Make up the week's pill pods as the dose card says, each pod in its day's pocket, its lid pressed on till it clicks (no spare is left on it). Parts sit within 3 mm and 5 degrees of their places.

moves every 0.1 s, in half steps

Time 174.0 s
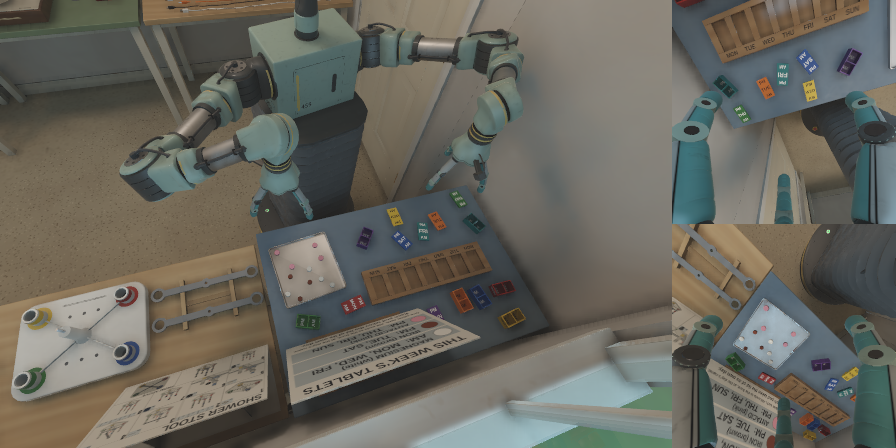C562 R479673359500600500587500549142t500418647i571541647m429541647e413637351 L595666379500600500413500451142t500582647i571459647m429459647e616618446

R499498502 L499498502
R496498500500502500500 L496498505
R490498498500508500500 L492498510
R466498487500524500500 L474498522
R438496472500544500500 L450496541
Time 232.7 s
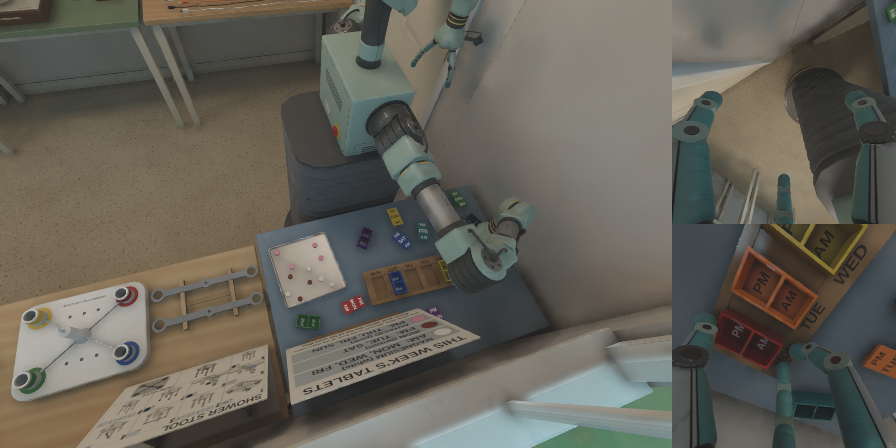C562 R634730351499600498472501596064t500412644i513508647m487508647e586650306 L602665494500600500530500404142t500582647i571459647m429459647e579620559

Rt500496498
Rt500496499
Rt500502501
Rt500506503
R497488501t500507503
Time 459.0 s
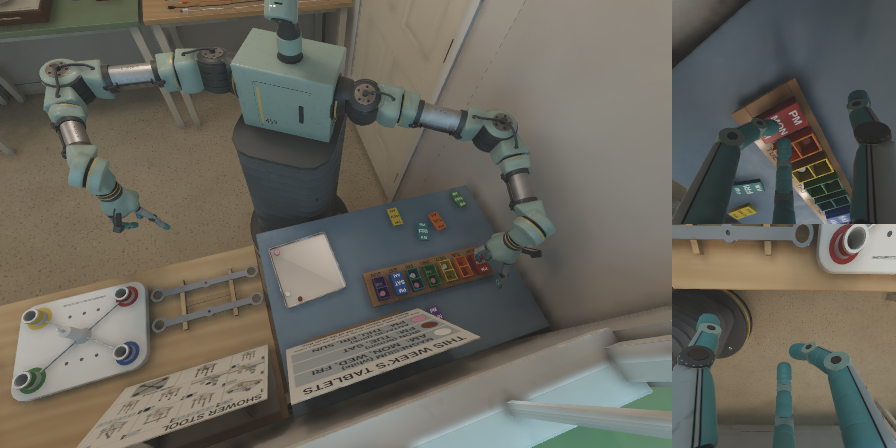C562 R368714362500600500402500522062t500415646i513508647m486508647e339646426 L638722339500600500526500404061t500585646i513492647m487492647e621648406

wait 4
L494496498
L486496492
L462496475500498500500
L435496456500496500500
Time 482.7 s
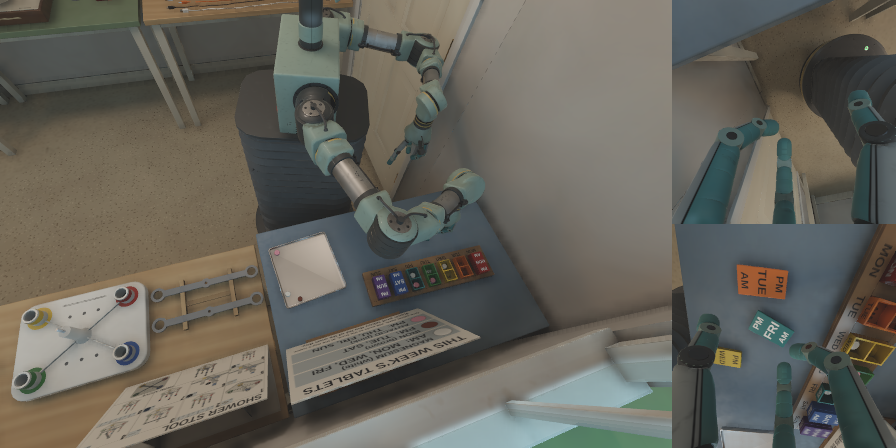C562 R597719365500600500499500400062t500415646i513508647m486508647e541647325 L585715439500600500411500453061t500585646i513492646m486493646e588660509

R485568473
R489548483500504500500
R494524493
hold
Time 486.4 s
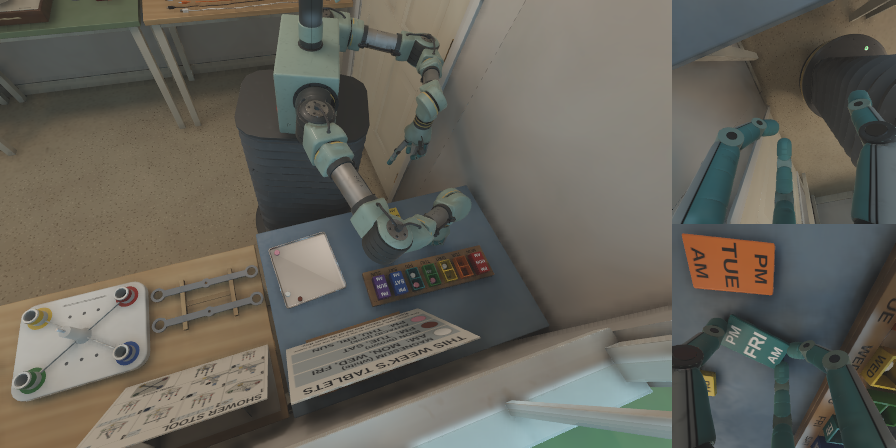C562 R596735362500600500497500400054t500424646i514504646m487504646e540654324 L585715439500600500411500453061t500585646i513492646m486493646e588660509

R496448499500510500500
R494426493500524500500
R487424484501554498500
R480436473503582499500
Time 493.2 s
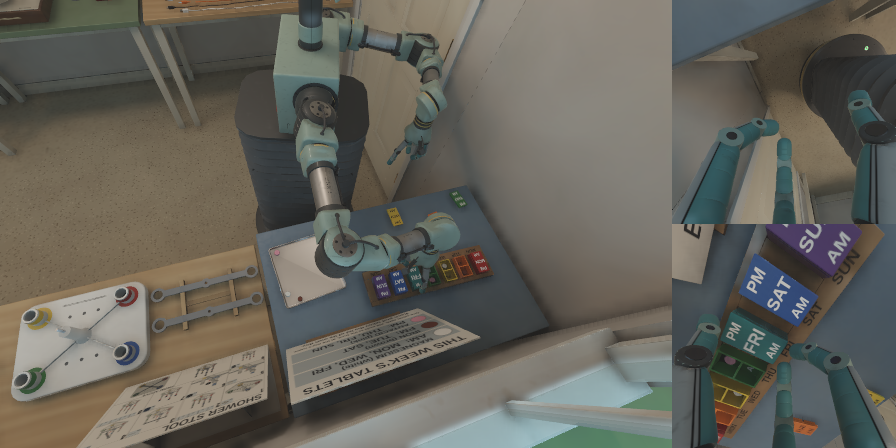C562 R578725336499600500473500596062t500415646i513508647m486508647e513653315 L585715439500600500411500453061t500585646i513492646m486493646e588660509

R504480478
R509486460500502500500
R513494449501504498500
R514500447
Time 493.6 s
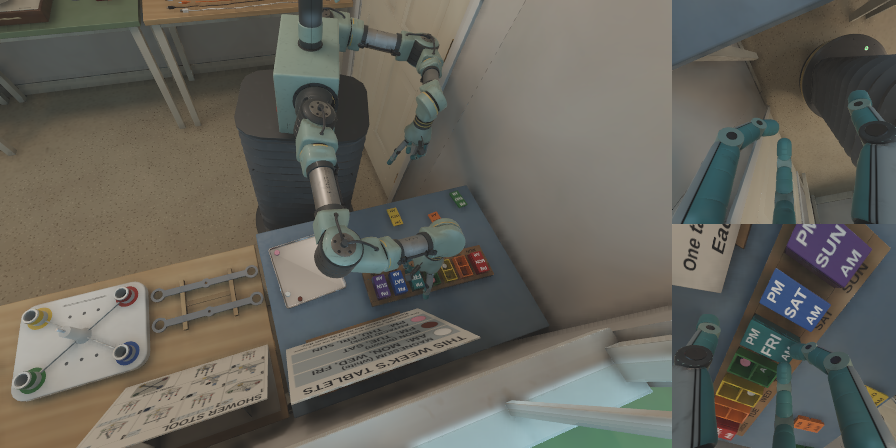C562 R580723331499600500474500597062t500415646i513508647m486508647e512652315 L585715439500600500411500453061t500585646i513492646m486493646e588660509

R509506460
R504510478
R501514492
R500518500
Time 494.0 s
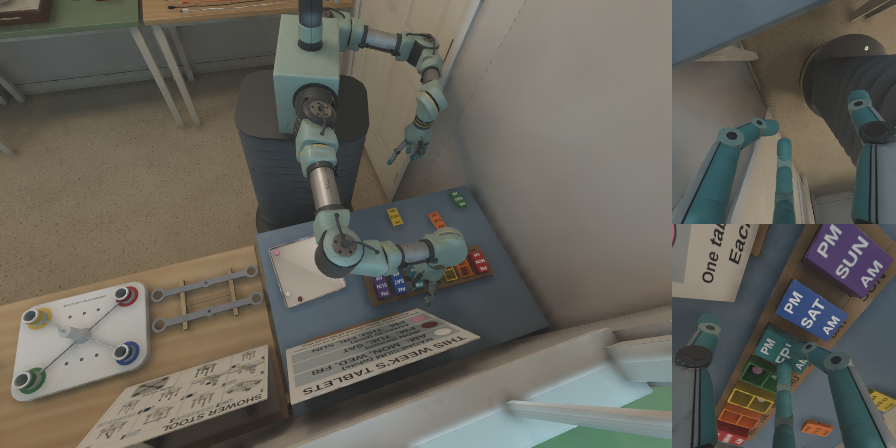C562 R581725325500600501475499597062t500415646i514508647m487508646e512653315 L585714439500600500411500453061t500585646i513492646m486493646e588660509

R500520500
R498524499i500499500
Ri499500500m500501501
R499520497i499500501m499502502
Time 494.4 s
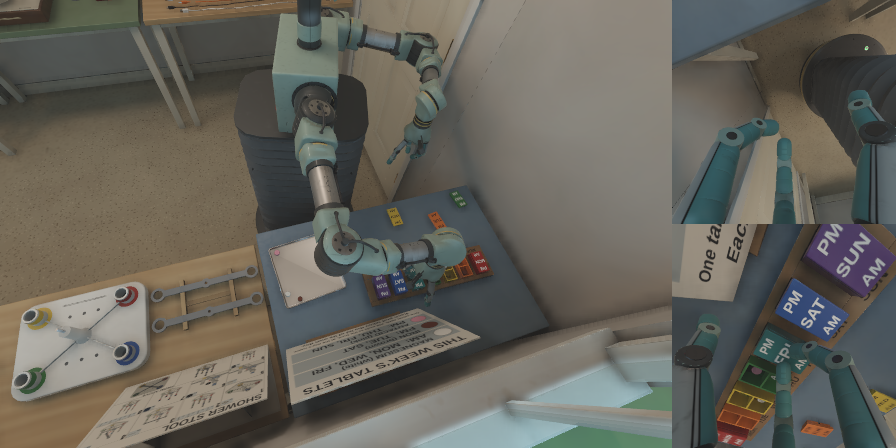C562 R581725326501600501475499597061t500415646i514507645m487507646e513653315 L585714440500600500411500453061t500585646i513492646m486493646e588660509

R499508497i498501502m499503503
R498496499i497502503m498504504
R498484499
R497474501
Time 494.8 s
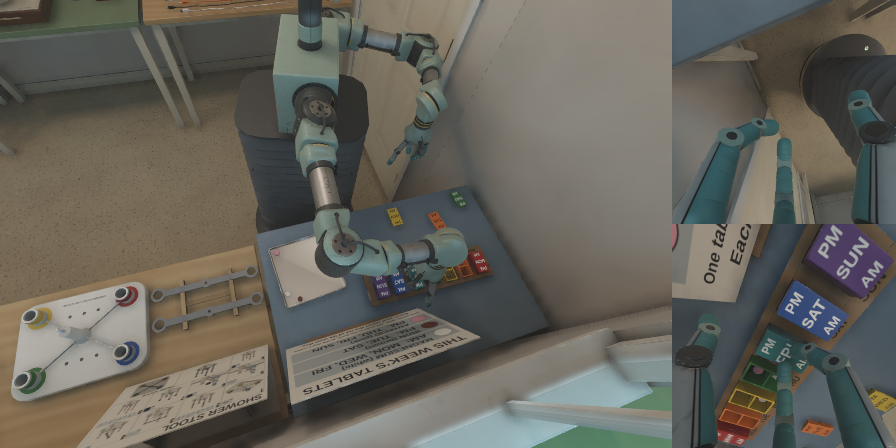C562 R582724325500600501475499597062t500415646i512509648m487509648e513653315 L585715439500600500411500454061t500585646i513492646m486493646e588660509

R497474503i501499498m499499498
R496478505
hold
Ri501500500
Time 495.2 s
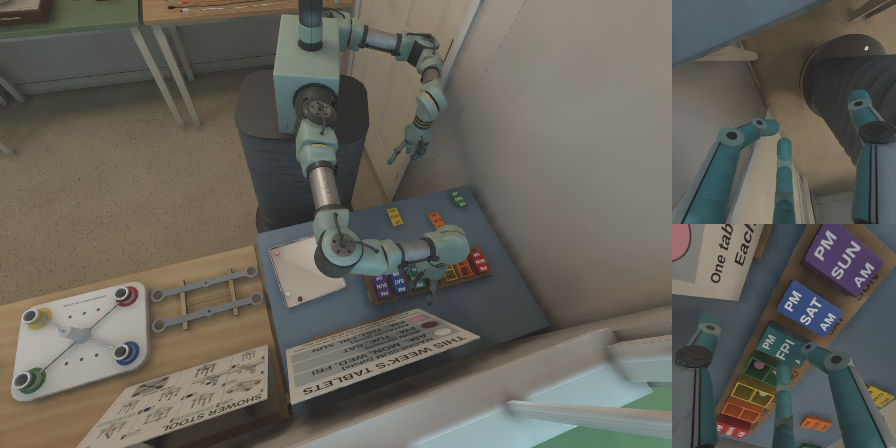C562 R581722325500600500475500597061t500415646i513508646m486507646e512652315 L585714439500600500411500453061t500585646i513492646m486493646e588660509

Rm500500501
hold
R499496504 L502498507
R498496512 L505498515
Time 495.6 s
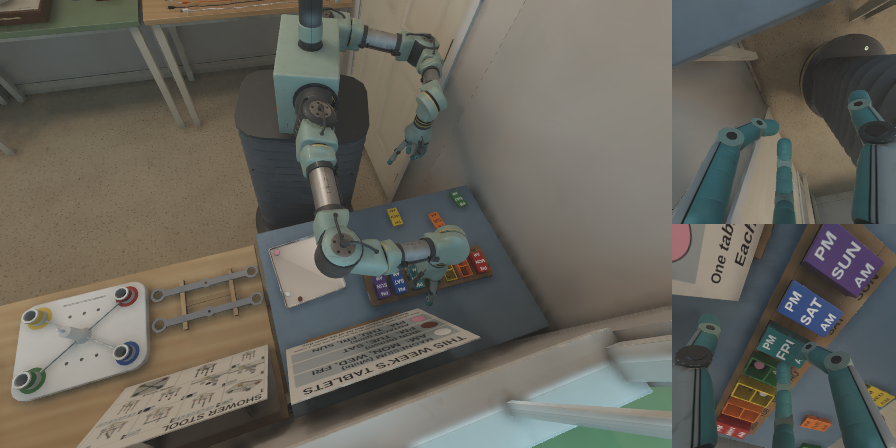C562 R581722325500600500475500597062t500415646i514508647m486508647e512652315 L585715440500600500411500453061t500585646i513492646m486493646e588660509

R494496532 L521498540
R489496562 L544498575
R482498598500498500500 L564498606
R477496634 L577496624e492492610
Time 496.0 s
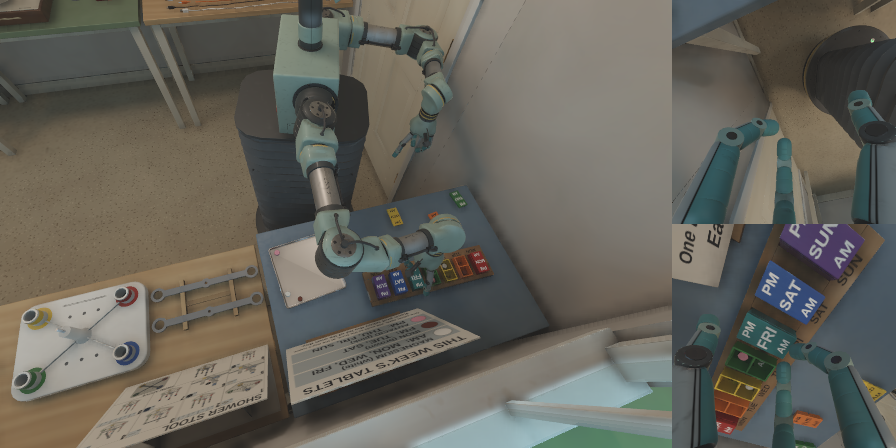C562 R580722335500600500475500597062t500415646i514508646m486507647e512652315 L592715451500600500411500454061t500585646i513492646m486493646e588659519

R472498658500496500500 L571496613e489494596
R469498670 L551496584e489492573
R467498676 L529498552e493494540
R467498676502498501500e599522531
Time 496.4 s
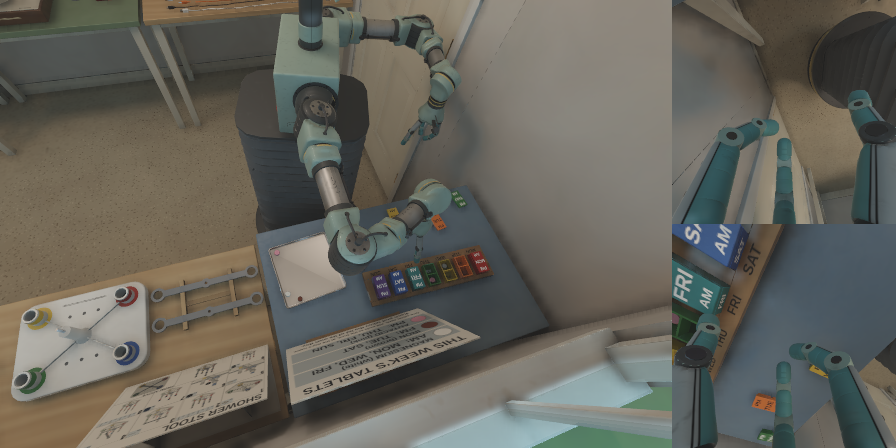C562 R575722362500600500473500596062t500415646i514508646m486507647e520655316 L601715464500600500411500453061t500585646i513492646m486493646e587657533

R469500672502496501500
R470504664
R472514641
R477524611500498500500
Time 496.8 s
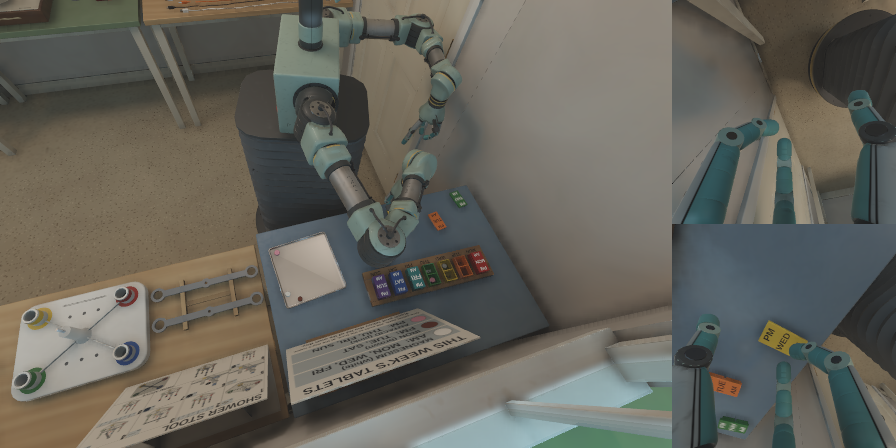C562 R571723387500600500472500596062t500415646i514508647m486507647e538659323 L601715465500600500411500453061t500585646i513492646m486493646e587657533

R485528573
R491524541
R495516519
hold
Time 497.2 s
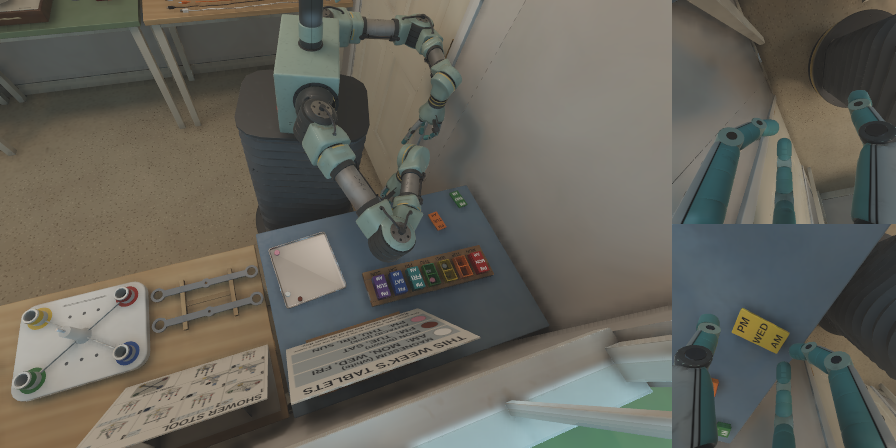C562 R569727394500600500471500596062t500415646i514508647m486507647e545664328 L601715465500600500411500453061t500585646i513492646m486493646e587657533

hold
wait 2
R498506499
R498514499
R498526499
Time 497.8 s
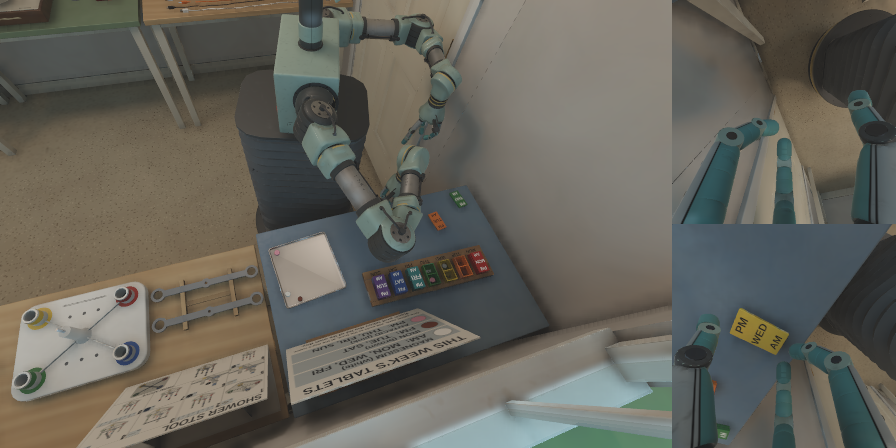C562 R569728394500600500471500596062t500415646i514508647m486507647e545665328 L601715465500600500411500453061t500585646i513492646m486493646e587657533

R499532502
R499532502
R497528503
hold
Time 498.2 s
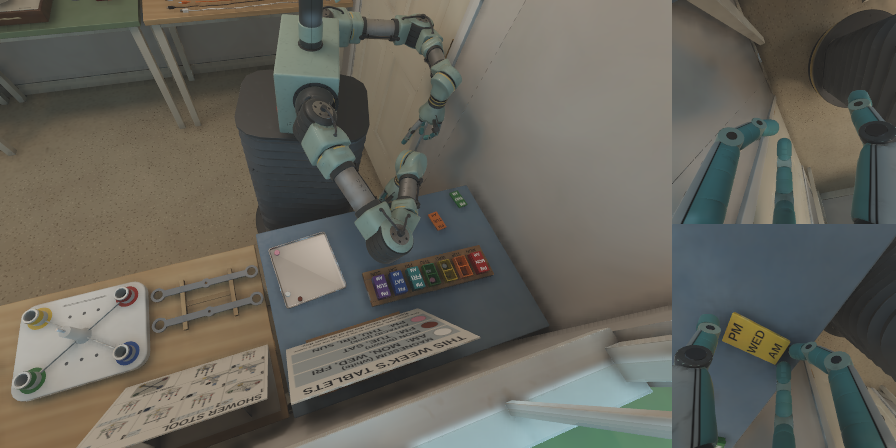C562 R569734394500600500471500596062t500415646i514508647m486507647e545668329 L601715465500600500411500453061t500585646i513492646m486493646e587657533

R497508501
hold
hold
hold
Rt500506500
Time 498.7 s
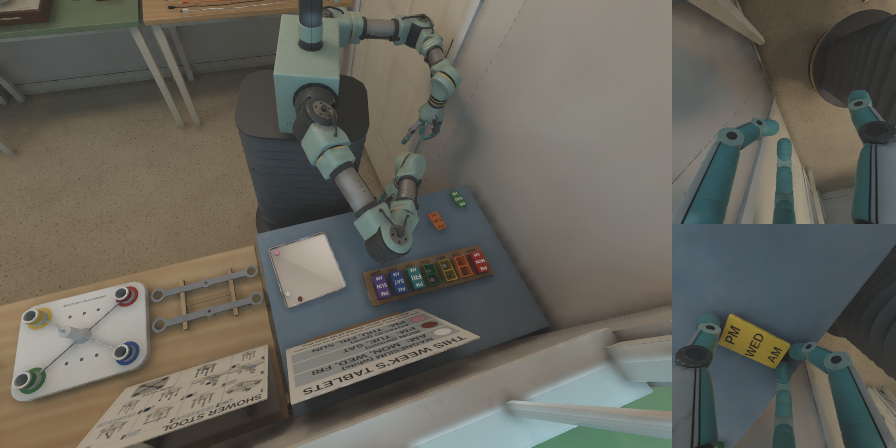C562 R569735394500600500471500596062t500415646i514508647m486507647e544668329 L601715465500600500411500453061t500585646i513492646m486493646e587657533

Rt500507500
Rt500508500
Rt500514500
Rt500515500m500500499
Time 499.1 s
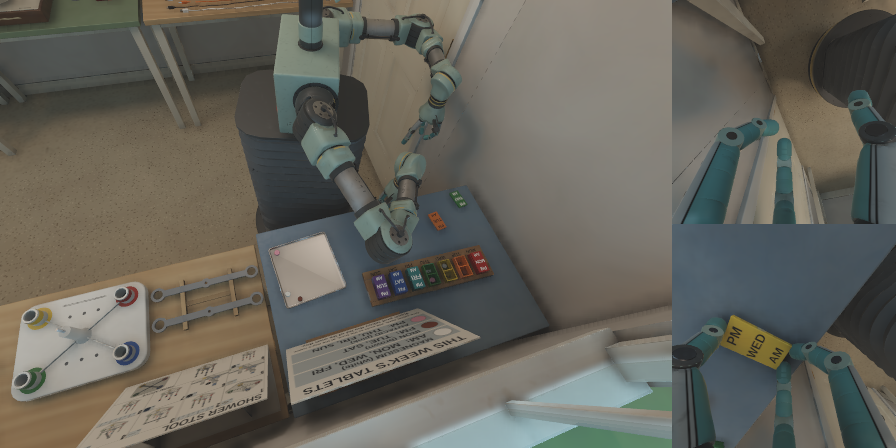C562 R569735394500600500471500596057t500423646i513508647m486508647e544668329 L601715465500600500411500453061t500585646i513492646m486493646e587657533

Rt500518499
Rt500521498i500497499m501497498
Rt500520500i500493499m501493498
Rt500518503i500487498m502488497
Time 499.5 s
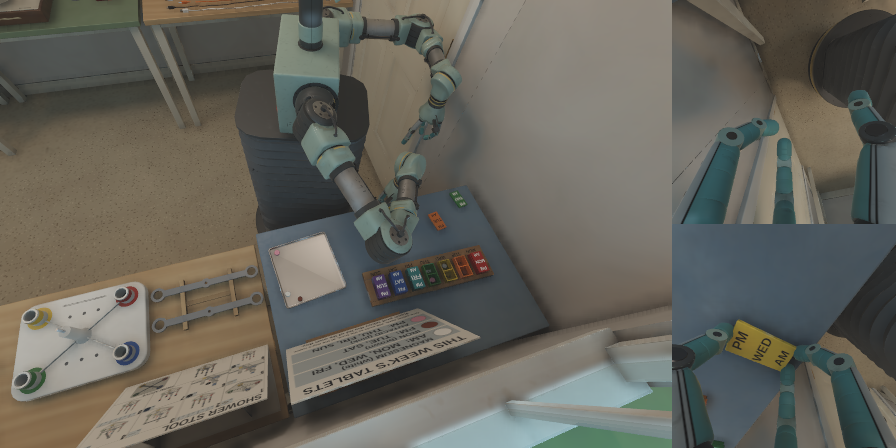C562 R569735394500600500471500596055t500433644i514513647m486514647e544668329 L601715465500600500411500453061t500585646i513492646m486493646e587657533

Rt500515506i499482497m502482496
Rt500514507i497480496m504480495
hold
hold
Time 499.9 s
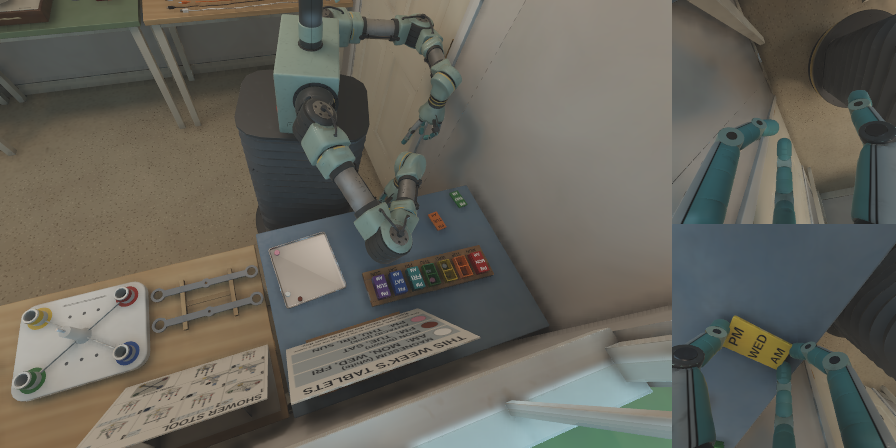C562 R569735394500600500471500596054t500427647i514507647m487508647e544668329 L601715465500600500411500453061t500585646i513492646m486493646e587657533

hold
R499488502
R500476500
R506448490
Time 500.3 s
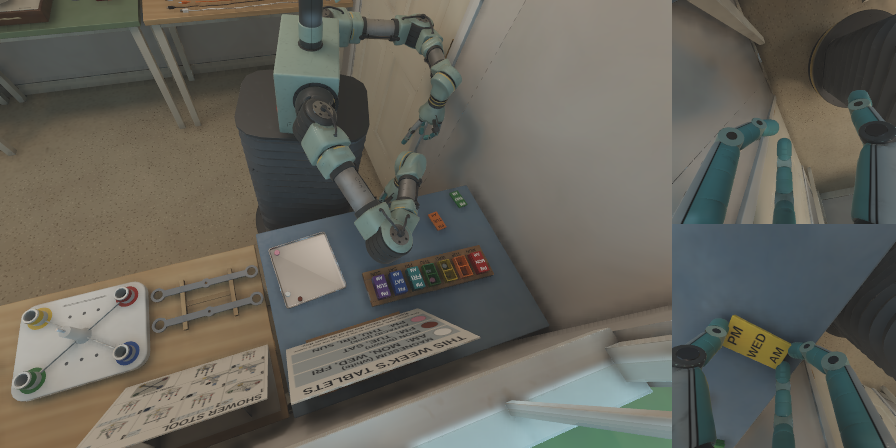C562 R569735394500600500471500596054t500425647i513506648m487506647e545668329 L601715465500600500411500453061t500585646i513492646m486493646e587657533

R516428476501500498500
R538424446503500497500
R560436416504502495500
R581458383507502494500
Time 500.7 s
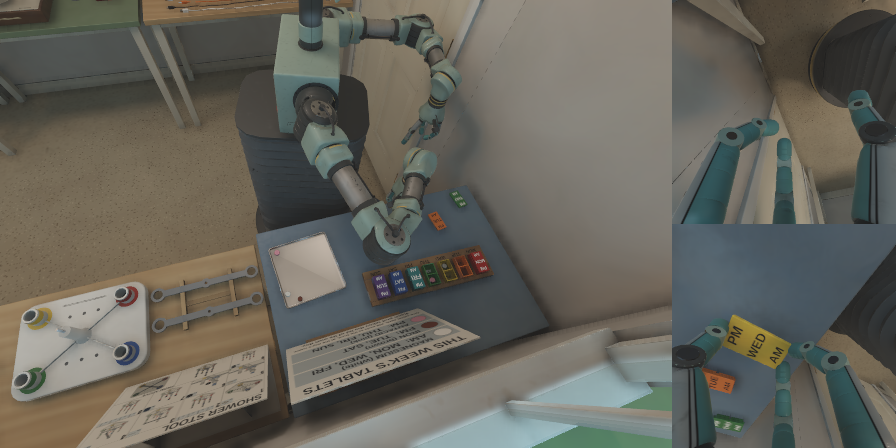C562 R575724387501600501471499596054t500425647i514506648m487506647e540661325 L601715465500600500411500453061t500585646i513492646m486493646e587657533

R594476365507504492500e439466468
R601490352507504492500
R605494349505504491500
R601498354505504491500
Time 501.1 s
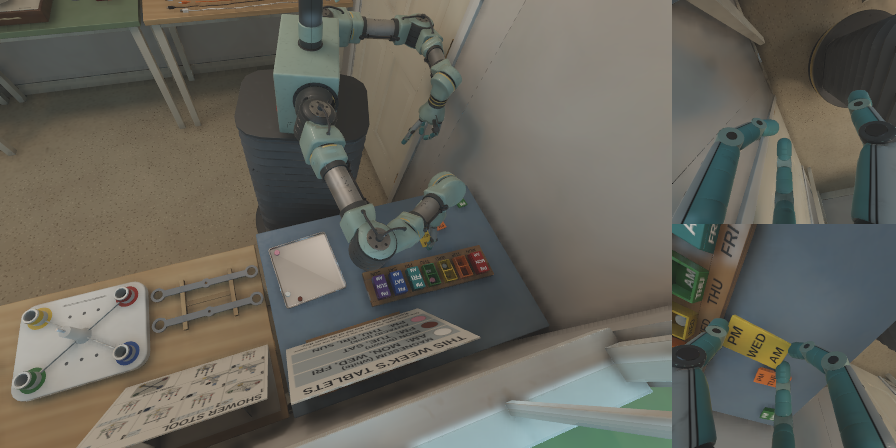C562 R591721365504600506473496596054t500425647i514506648m487506647e531656320 L601715464500600500411500453061t500585646i513492646m486493646e587657533

R594498365504504491500
R575502387504502491500
R555506416
R532506450
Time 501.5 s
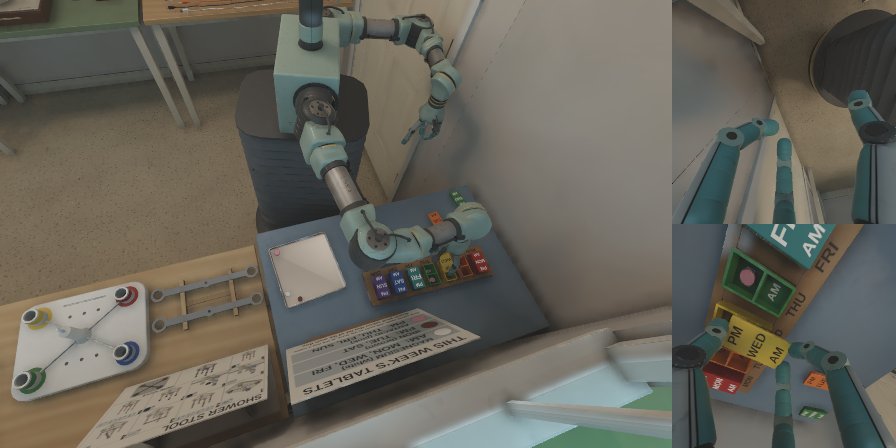C562 R604722347508599508475494597054t500425647i514506648m487506647e532656320 L601715465500600500411500453061t500585646i513492646m486493646e587657533

R517504479
R505502493
hold
hold
